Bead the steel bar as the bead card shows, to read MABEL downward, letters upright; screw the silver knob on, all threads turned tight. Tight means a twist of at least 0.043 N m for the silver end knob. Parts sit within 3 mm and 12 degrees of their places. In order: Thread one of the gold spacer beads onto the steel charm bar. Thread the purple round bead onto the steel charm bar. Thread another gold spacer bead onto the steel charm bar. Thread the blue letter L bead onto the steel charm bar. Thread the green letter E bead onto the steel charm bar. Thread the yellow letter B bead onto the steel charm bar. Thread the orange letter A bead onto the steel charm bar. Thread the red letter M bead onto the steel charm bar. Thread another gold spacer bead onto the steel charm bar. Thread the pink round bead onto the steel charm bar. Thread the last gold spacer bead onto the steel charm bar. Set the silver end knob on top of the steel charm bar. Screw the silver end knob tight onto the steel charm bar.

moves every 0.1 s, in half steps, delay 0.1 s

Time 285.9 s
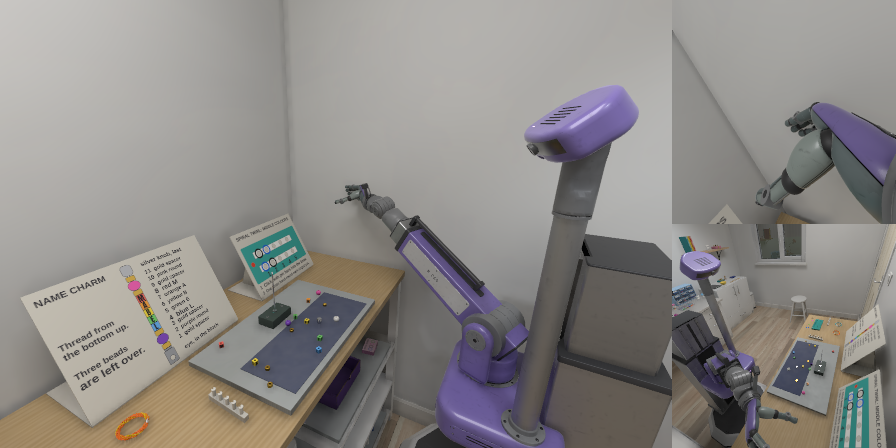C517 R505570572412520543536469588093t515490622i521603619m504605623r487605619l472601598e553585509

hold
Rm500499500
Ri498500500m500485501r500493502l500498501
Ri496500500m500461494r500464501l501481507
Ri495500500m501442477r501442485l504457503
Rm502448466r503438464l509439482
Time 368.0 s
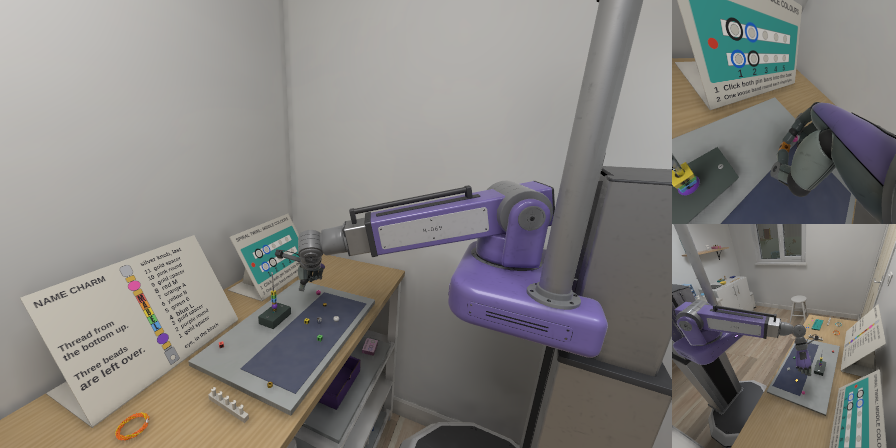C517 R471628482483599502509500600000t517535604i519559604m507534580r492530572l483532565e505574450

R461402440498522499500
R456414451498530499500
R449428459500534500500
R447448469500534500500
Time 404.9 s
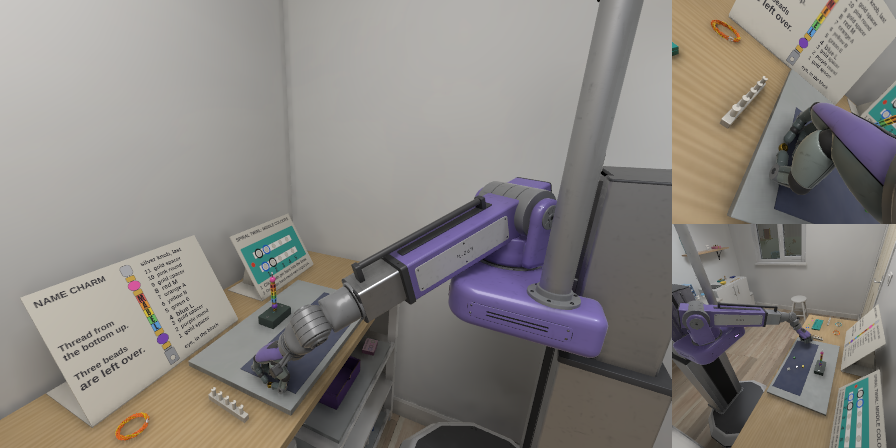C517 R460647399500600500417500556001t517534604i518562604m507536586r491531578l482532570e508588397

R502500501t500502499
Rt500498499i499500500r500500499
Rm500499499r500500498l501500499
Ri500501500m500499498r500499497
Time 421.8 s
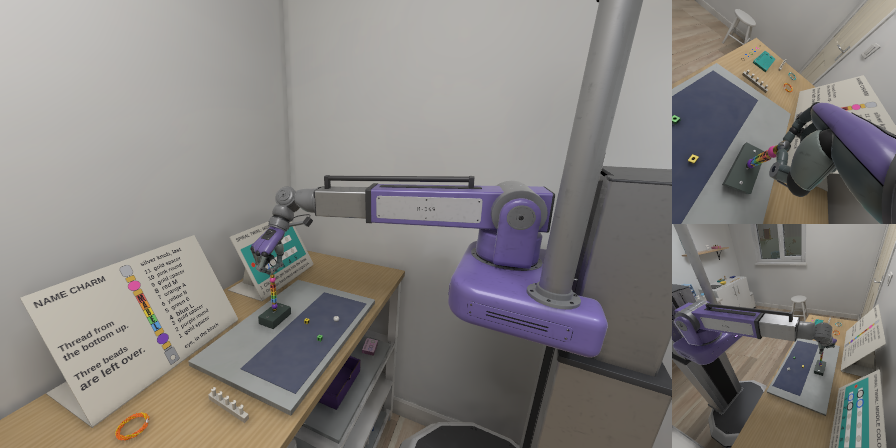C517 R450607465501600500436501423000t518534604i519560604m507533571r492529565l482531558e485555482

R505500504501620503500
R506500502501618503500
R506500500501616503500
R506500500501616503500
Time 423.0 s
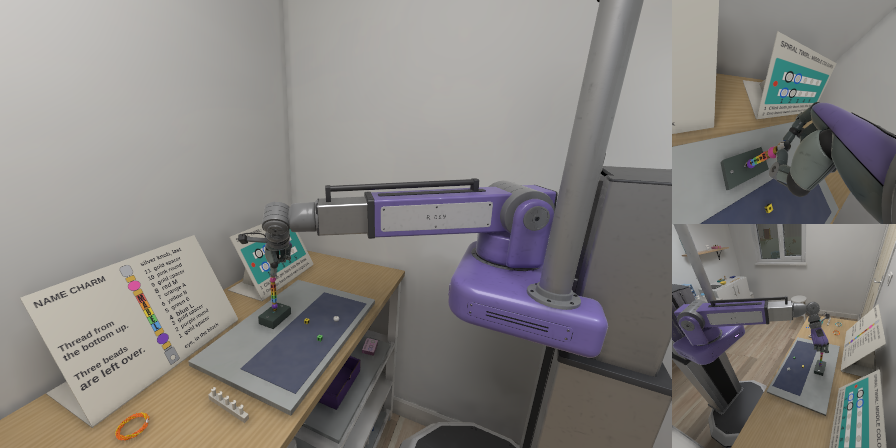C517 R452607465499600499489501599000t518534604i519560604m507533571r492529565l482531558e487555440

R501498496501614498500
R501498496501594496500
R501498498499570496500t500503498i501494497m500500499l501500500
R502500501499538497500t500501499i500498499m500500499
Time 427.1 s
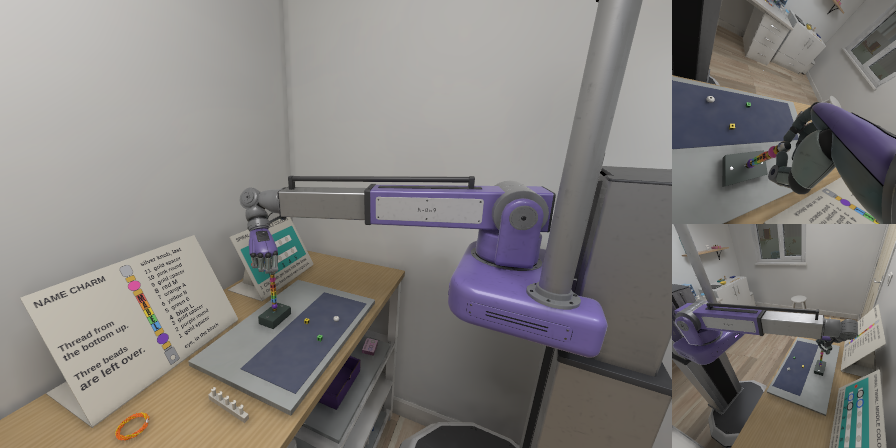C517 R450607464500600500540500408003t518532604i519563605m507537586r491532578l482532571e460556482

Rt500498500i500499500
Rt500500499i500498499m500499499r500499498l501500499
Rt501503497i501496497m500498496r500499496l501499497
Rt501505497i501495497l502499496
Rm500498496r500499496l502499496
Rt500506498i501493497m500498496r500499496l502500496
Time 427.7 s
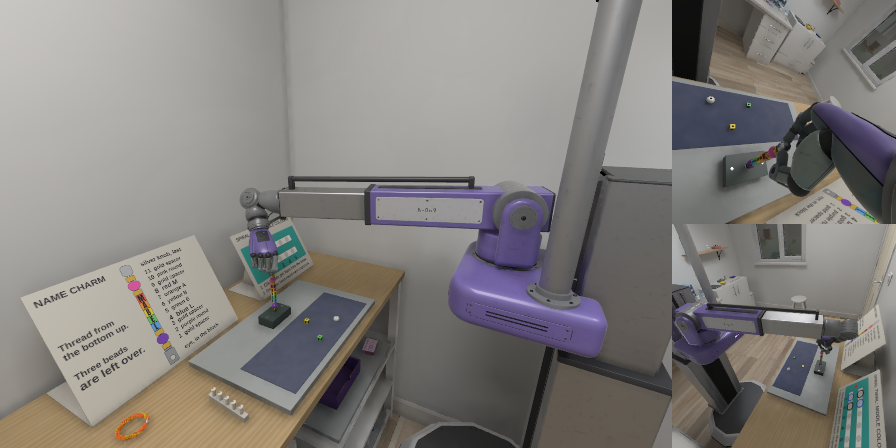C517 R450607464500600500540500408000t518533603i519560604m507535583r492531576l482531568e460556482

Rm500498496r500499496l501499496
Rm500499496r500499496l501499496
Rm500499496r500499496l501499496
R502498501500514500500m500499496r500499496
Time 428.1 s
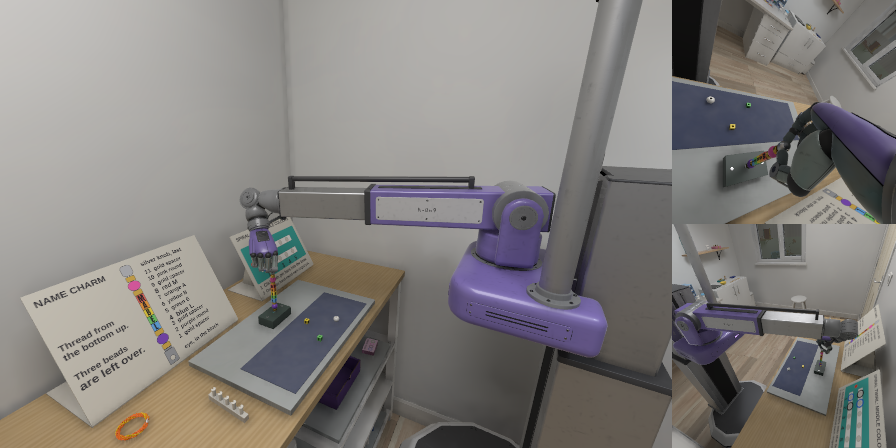C517 R450607464500600500540500408000t518534604i519560604m507533579r492530572l483530563e460556482

R501498503499538502500m500499496r500499496l500500498
R503498503499568502500m500499496r500499496
R505498504499594502500
R505498504500610500500m500500497r500500496l500501499
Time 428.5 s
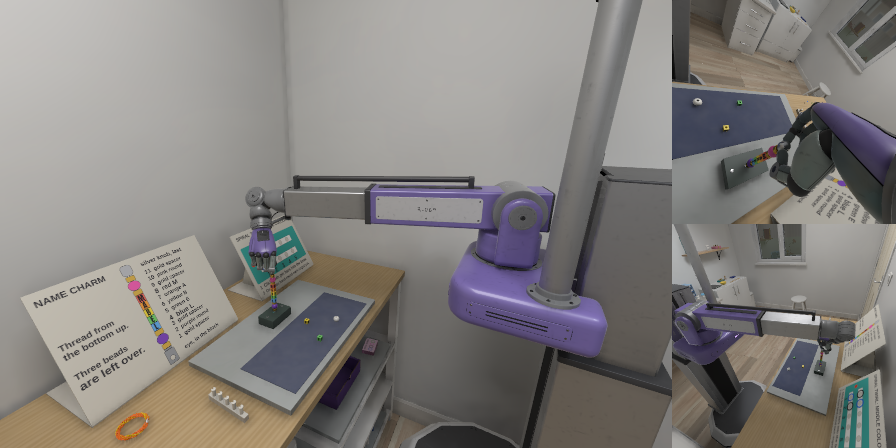C517 R450607465500600500519500402000t518534604i518561604m507532574r492528568l483530559e465556484

R504498506500616500500
R505498504499618502500
R505498504499618502500m500501498r500500497l501501499
R506498502501618503500
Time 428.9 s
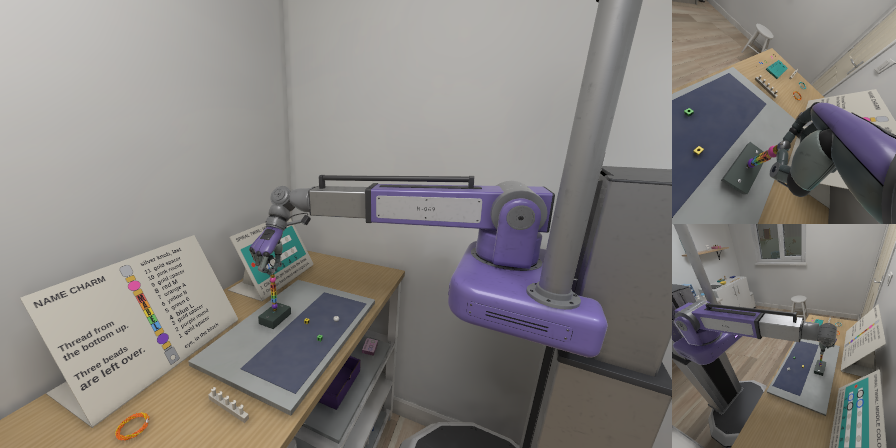C517 R450607465502600500448501415000t518535604i518560604m507532571r492528565l483530557e484555483

R505498504501616503500
R508498503501618503500
R508498501503616503500
R507498498503616503500
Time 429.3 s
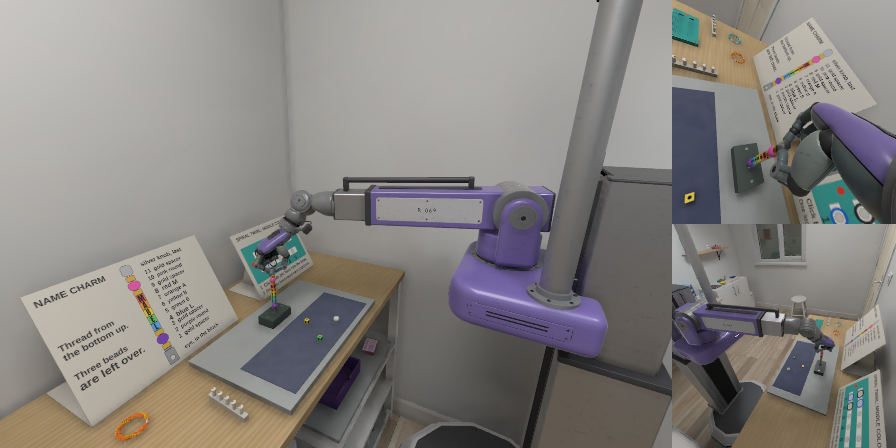C517 R451607466502600499403502475000t518535604i519560604m507533570r492528564l483531556e500555470

R505498498503616503500
R503498499502616501500
R503498497504616501500
R503498497504616501500
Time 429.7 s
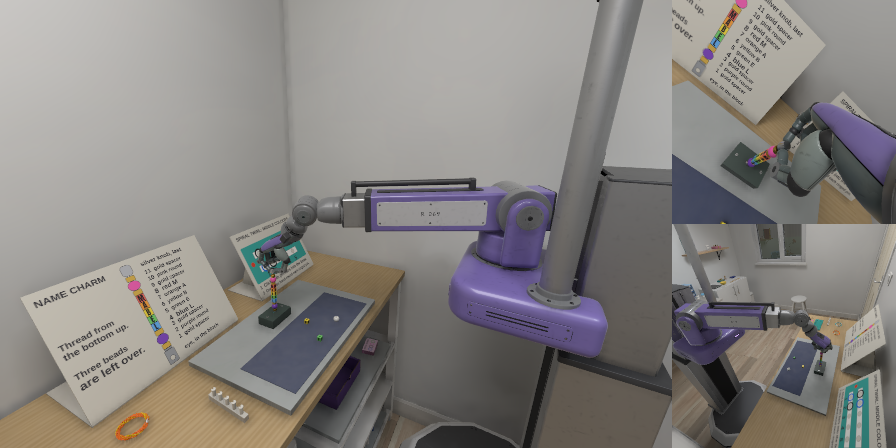C517 R452607466501600499409501541000t518535604i519560604m507533570r492528564l483531556e502555453

R503498497504618499500
R501498498503618499500
R501498498503618499500
R501498496503616499500
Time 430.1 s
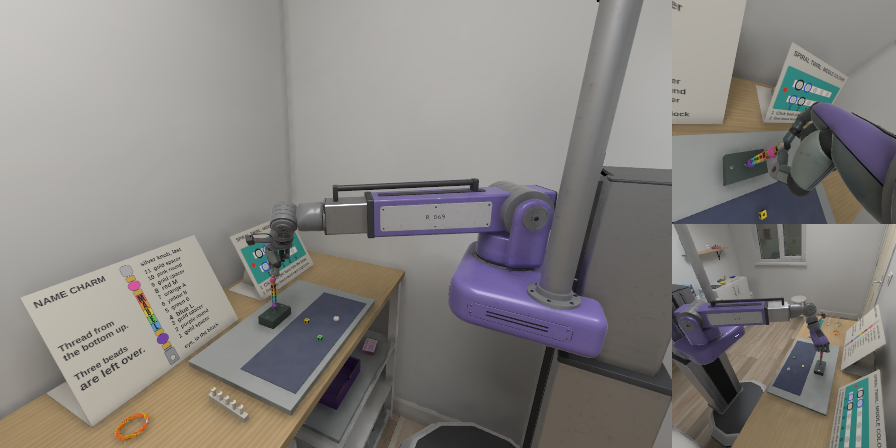C517 R452607465500600499463501593000t518535604i519560604m507533570r492528564l483531556e489555440

R501498496501618498500
R499498496501604498500
R499498497499582496500
R500498500499552496500t500502498i501496498r500500499
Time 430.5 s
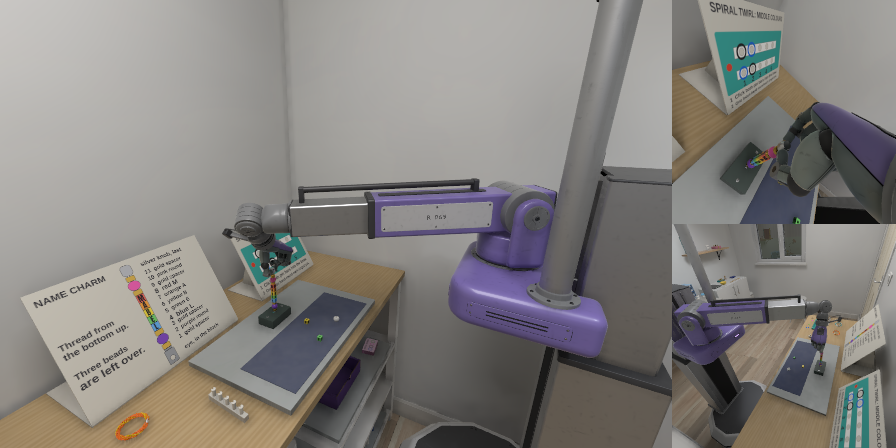C517 R452607464498600500538501593000t518535604i518561604m507533570r492528564l483531556e469556438

R502498501499526497500t500500499i500501500r500500501
Rt500499500r499500500
R502498501r500500499
Rt500498500i500501500r500500499
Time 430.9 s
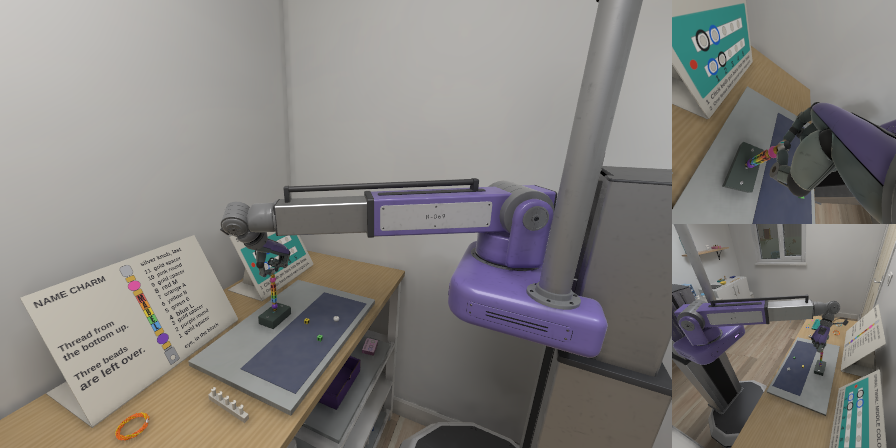C517 R452607464500600500565500576000t518534604i518562605m507533570r492528565l483531556e462556440

Rt500498500
Rt500494502i499504501
Rt500496500
Rt500498500m500501508r500500504l500500506
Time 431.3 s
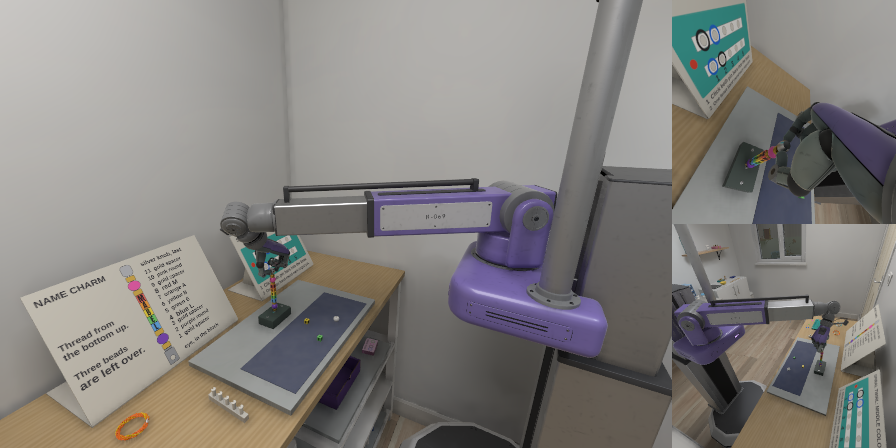C517 R452607464500600500565500576002t518531604i518564605m507533570r492528564l483531556e462556441

Ri500501500m500501511r499502509l500499507
R504498501500486500500m499502511l500500507
R504498501500462500500m500501506r499501504l500500506
R503498503500432500500m500501505r500501503l499502507
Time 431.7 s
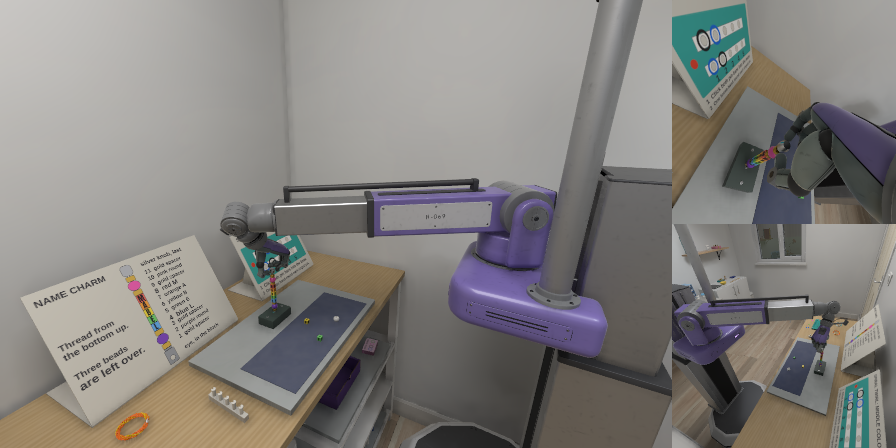C517 R452607464500600500563500578006t518529604i518566606m507534580r492530572l483530562e462556440

R503498503499406502500m500501503r500501503
R504498506499390502500m500501503r500501503l500501505
R504496506501384503500m499501503r500501502l500501502
R502496505501382503500m500501503l500500502
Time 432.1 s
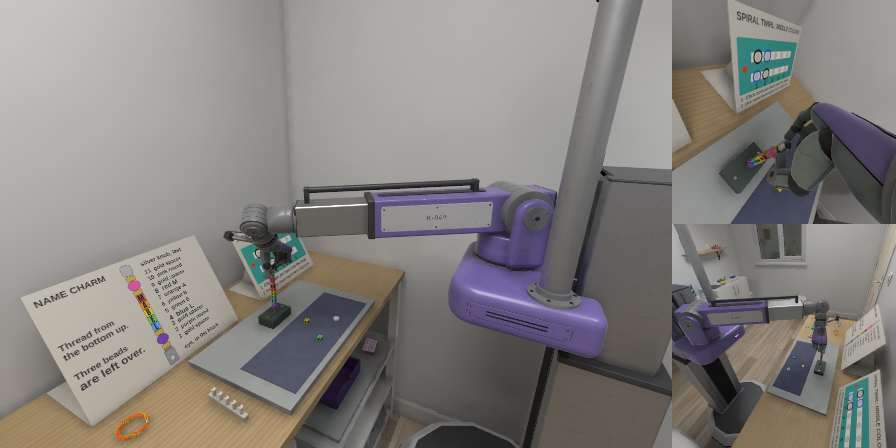C517 R452607464501600499513501599007t518529604i518566606m507535584r492531576l482532569e477556438

R501498504501382503500m500501502r500500501
R501498504499382502500m500501501
R501498504499382504500
R499496504499382504500
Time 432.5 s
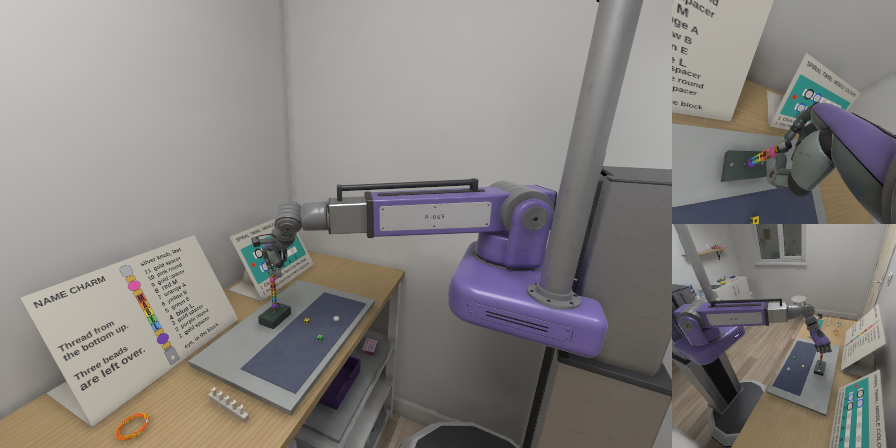C517 R451607465502600500440501580007t518529604i518566606m507536587r492531578l482532570e496556444

R499496504499382504500
R499496504499384504500
R499496504497382503500
R497496503497384501500
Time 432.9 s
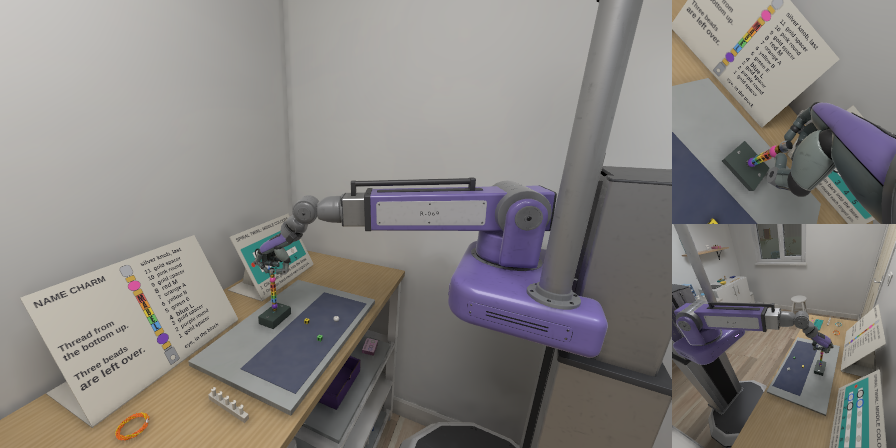C517 R451607465501600501401501515007t518529604i518566606m506536587r492531579l482532571e503555460

R496496501497384501500
R497496501496382501500
R498496499496380501500
R497496501496382501500
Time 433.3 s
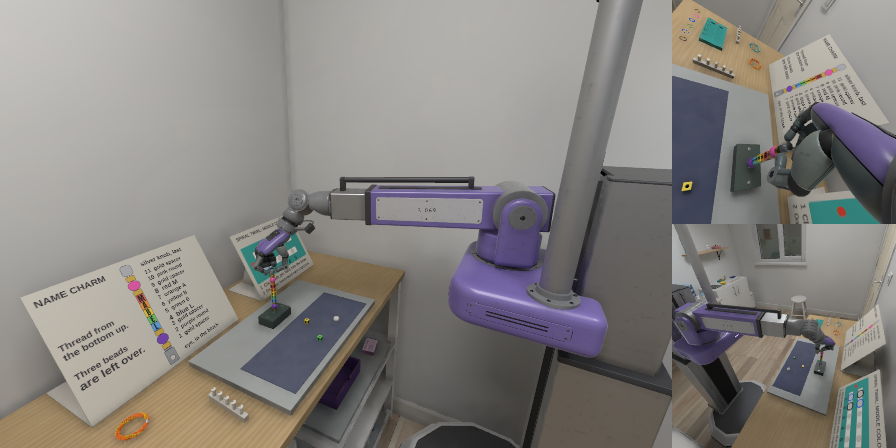C517 R450607465501600502419501442007t518529604i518566606m506536587r492531579l482532571e495556476

R498496499496384499500
R500498500498384499500
R503498499499384497500
R503496499499396497500
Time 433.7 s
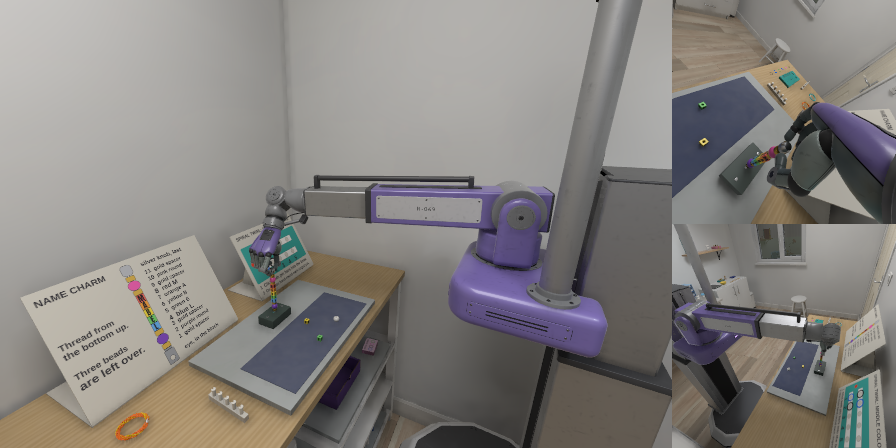C517 R450607465499600501483501402007t518529604i518566606m506536587r492531579l482532571e475556484

R503496499499418497500
R503496499499448497500t499504500i500496499
R503498499499474497500t500505500i501495499
Ri501495499
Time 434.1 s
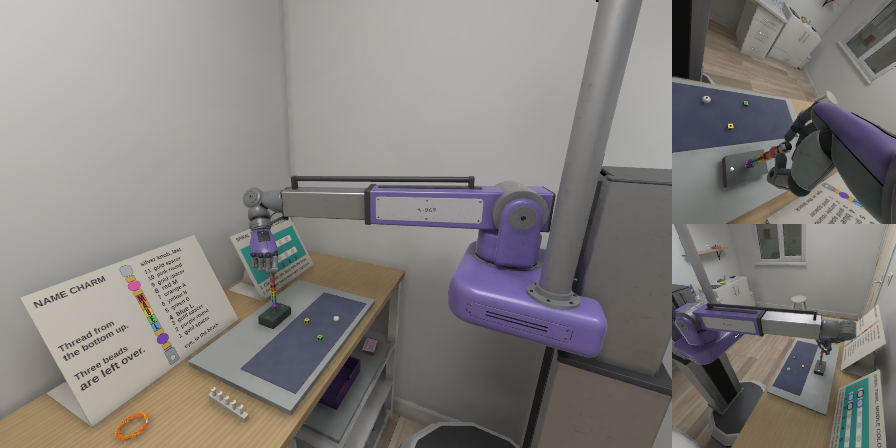C517 R450607464499600500538500407006t518530604i518566605m506536587r492531579l482532571e461556482

R503498503i501495499
Rt500498500i500499500
Rt500499499i500498499m500500499r500500498l501500499
Rt500503497i500496497m500499496r500499496l501500497
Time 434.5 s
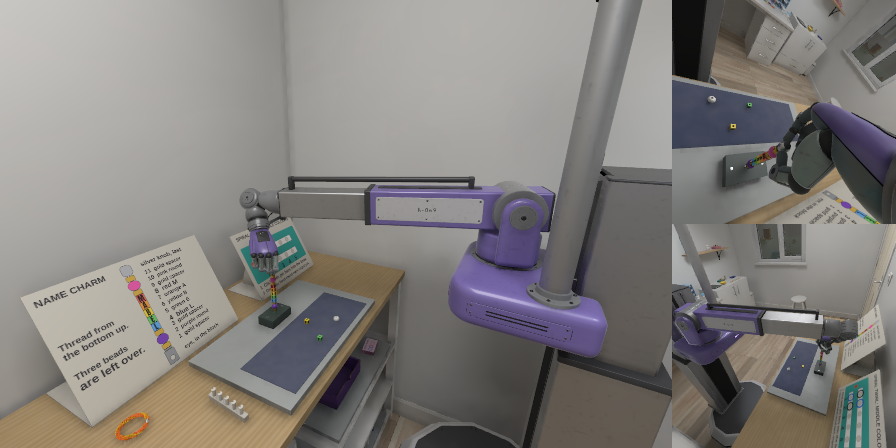C517 R450607464500600500541500409001t518533604i519561605m506536587r492531579l482532571e459556482

Rt500506497i501494497m500498496l502499496
Ri501495497m500498496r500499496l502499496
Rt500506498i501493497m500498496r500499496l502500496
Rm500498496r500499496l501499496
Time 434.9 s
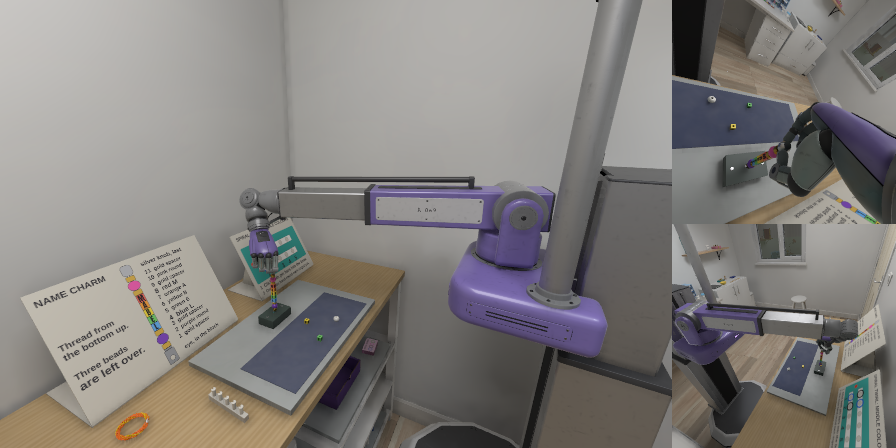C517 R450607464500600500541500409000t518533603i519560604m506535583r492531575l483531567e459556482

Rm500499496r500499496l501499496
Rm500499496r500499496l501499496
R502498501500504500500m500499496r500499496
R502498501500526500500m500499496r500499496l500500498
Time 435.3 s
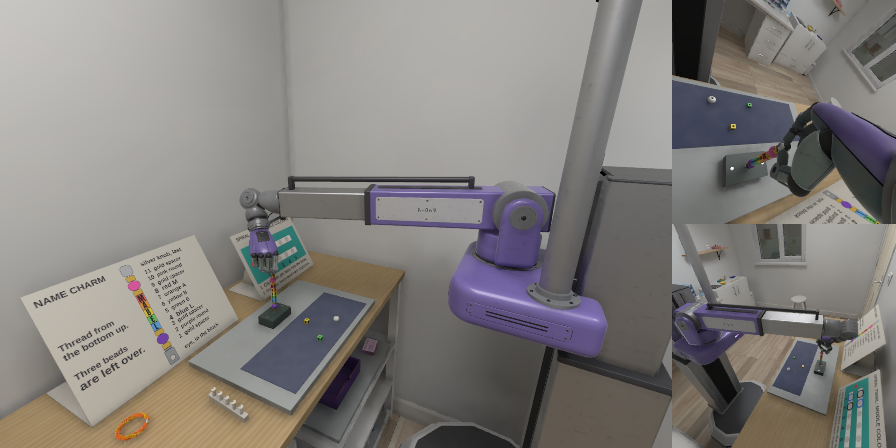C517 R450607464500600500541500409000t518534604i519560604m507533578r492529571l484530561e459556482

R503498503500552500500m500499496r500499496l500500498
R503498503499582502500
R503498503499604502500m500500497r500500496l500501499
R503498503499616502500
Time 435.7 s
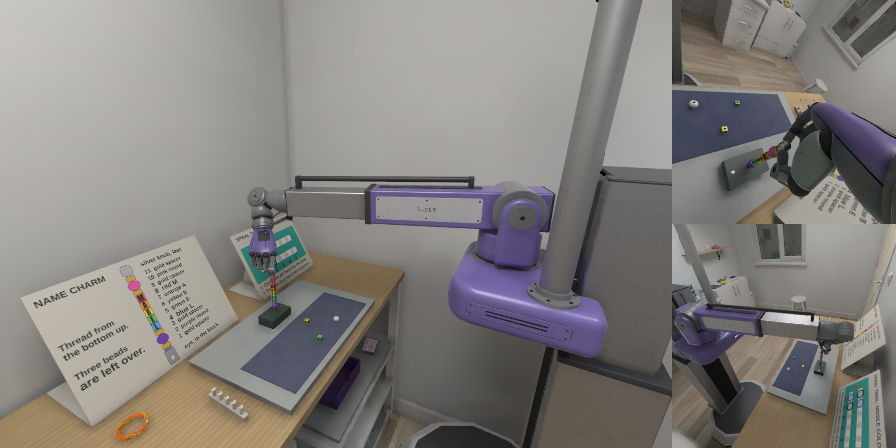C517 R450607465501600500521500402000t517535604i519560605m507532574r492528567l483530559e466556484

R505498504500616500500
R505498504501618503500m500501498r500501497l501501500
R505498504501618503500
R505498504501618503500
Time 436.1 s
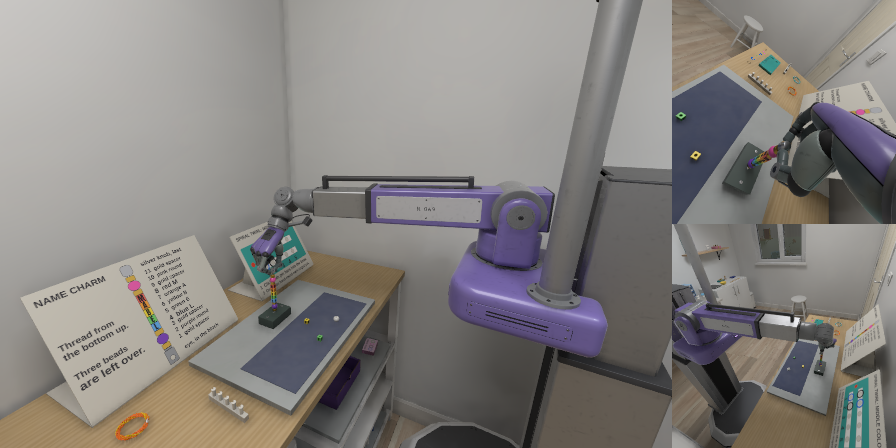C517 R450607465501600500441501420000t517535604i519560604m507532571r492529565l483531557e487556482

R506498502501616503500
R506498500501616503500
R506498500501618503500
R506498500503618503500
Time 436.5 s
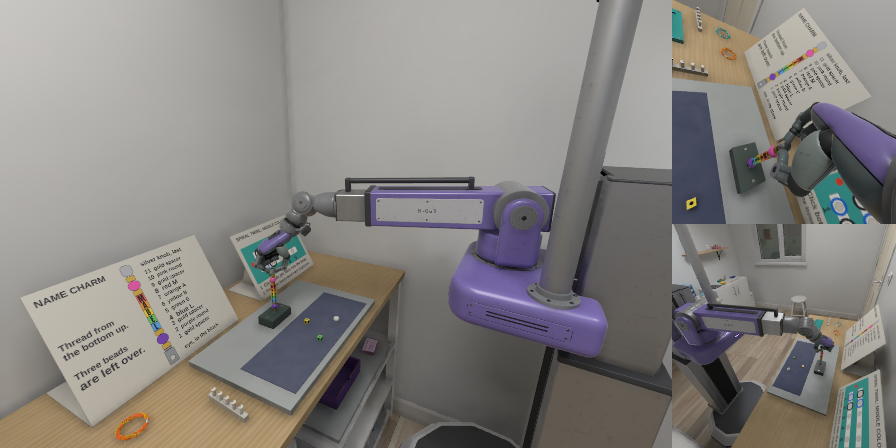C517 R451607466502600499401501484000t517535604i519560604m507533570r493529564l483531556e501555468

R504498499504616501500
R503498497504616501500
R503498499504618501500
R503498499504618501500
